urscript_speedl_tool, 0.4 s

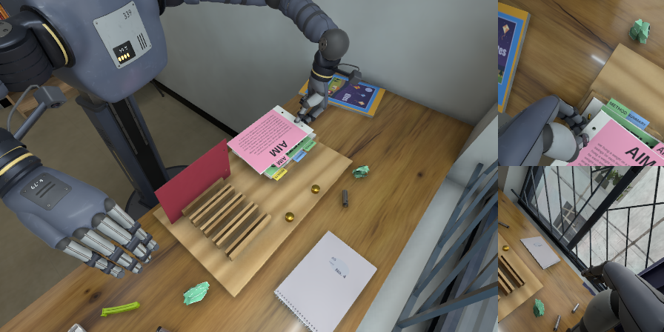R -198 365 165, 16 98 -8, 89 -18 -42, 96, tips 15 -12 123, 21 106 124, 4 106 125, -13 107 122, -28 104 102. L 134 549 605, -68 64 -35, -55 -77 -32, 0, tips 15 -41 122, 22 -55 125, 6 -55 125, -10 -41 57, -21 -40 52. Camera 630, -2 78 62, 100 3 0

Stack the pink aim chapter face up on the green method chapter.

speedl(in_tool([0.000, 0.000, 0.000, 0.00, 0.00, 0.00]), a=5) # right
rq_move(0) # right
set_thumb([0.000, 0.000, 0.000]) # right
set_index([0.000, 0.000, 0.000]) # right
set_middle([0.000, 0.000, 0.000]) # right
set_ring([0.000, 0.000, 0.000]) # right
set_little([0.000, 0.000, 0.000]) # right
speedl(in_tool([-0.001, 0.006, -0.013, -0.96, -0.01, -0.02]), a=5) # left
rq_move(255) # left
set_thumb([0.000, 0.000, 0.000]) # left
set_index([0.000, 0.000, 0.000]) # left
set_middle([0.000, 0.000, 0.000]) # left
set_ring([-0.001, -0.002, -0.002]) # left
set_little([-0.001, -0.003, -0.003]) # left
